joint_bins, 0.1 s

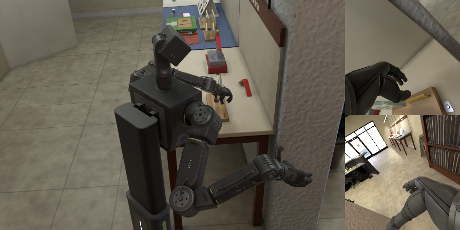R joints -55 18 82 135 80 -60 73, 234 -512 314, 79 39 -47, 27 -91 -30, 81, tips 13 -10 103, 18 89 104, 3 90 105, -11 90 102, -24 88 86. L joints 70 43 -93 97 25 -54 52, 603 178 144, 23 24 -94, -92 36 -14, 20, tips 12 -23 105, 20 -55 105, 5 -56 105, -8 -34 55, -18 -33 50. Torso joints 867. Base. Camera -707 -1015 1246, 51 66 -55, 76 -65 -7

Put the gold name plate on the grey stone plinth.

128 128 128 128 128 128 128 255 128 128 128 128 128 128 128 128 128 128 128 128 128 128 128 126 124 122 120 118 132 118 62 128 128 128 128 128 128 128 128 128 128 128 128 128 128 128 128 128 128 128
